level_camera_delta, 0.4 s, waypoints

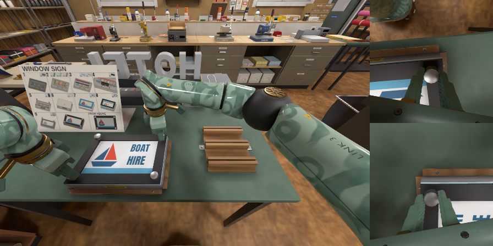R -95 378 324, -1 100 2, 21 2 -98, 24. L -356 378 165, -1 100 0, -95 -1 31, 25. Base. Head 0 44. Camera 452, 0 69 72, 100 0 0

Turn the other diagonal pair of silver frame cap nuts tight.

R501507498498596500510 L500506499499597500510 B500500500
